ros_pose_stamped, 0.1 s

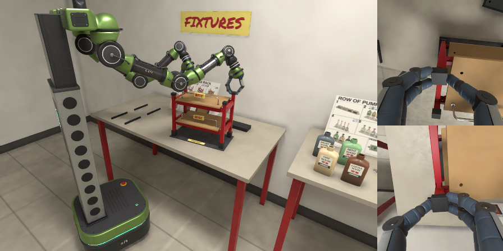R 762 -385 1065, -1 2 -100, -47 88 2, 21, tips 0 -20 145, 12 18 146, -12 18 145. L 604 -85 1071, -17 -4 -99, 46 -89 -4, 21, tips 0 18 144, 12 -21 146, -12 -19 146. Base. Camera -228 -1309 1477, 52 73 -44, 82 -57 1
right_pose: {position: {x: 0.7624, y: -0.3852, z: 1.0645}, orientation: {x: 0.245, y: -0.970, z: -0.010, w: 0.001}}
right_gripper: {position: 0.0207}
right_thumb: {thumb_x: 0.0000, thumb_y: -0.0196, thumb_z: 0.1450}
right_index: {index_x: 0.0115, index_y: 0.0184, index_z: 0.1455}
right_middle: {middle_x: -0.0115, middle_y: 0.0182, middle_z: 0.1455}
left_pose: {position: {x: 0.6042, y: -0.0850, z: 1.0710}, orientation: {x: -0.967, y: -0.240, z: 0.086, w: 0.001}}
left_gripper: {position: 0.0212}
left_thumb: {thumb_x: 0.0000, thumb_y: 0.0182, thumb_z: 0.1444}
left_index: {index_x: 0.0115, index_y: -0.0209, index_z: 0.1459}
left_middle: {middle_x: -0.0115, middle_y: -0.0193, middle_z: 0.1462}
base: {forward: 0.0000, left: 0.0000, turn_left: 0.000}

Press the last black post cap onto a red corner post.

right_pose: {position: {x: 0.7627, y: -0.3847, z: 1.0567}, orientation: {x: 0.245, y: -0.970, z: -0.008, w: 0.001}}
right_gripper: {position: 0.0056}
right_thumb: {thumb_x: 0.0000, thumb_y: 0.0054, thumb_z: 0.1340}
right_index: {index_x: 0.0115, index_y: -0.0032, index_z: 0.1362}
right_middle: {middle_x: -0.0115, middle_y: -0.0034, middle_z: 0.1361}
left_pose: {position: {x: 0.6043, y: -0.0851, z: 1.0711}, orientation: {x: -0.967, y: -0.240, z: 0.086, w: 0.001}}
left_gripper: {position: 0.0060}
left_thumb: {thumb_x: 0.0000, thumb_y: 0.0012, thumb_z: 0.1378}
left_index: {index_x: 0.0115, index_y: -0.0072, index_z: 0.1411}
left_middle: {middle_x: -0.0115, middle_y: 0.0006, middle_z: 0.1383}
base: {forward: -0.0001, left: 0.0000, turn_left: 0.000}
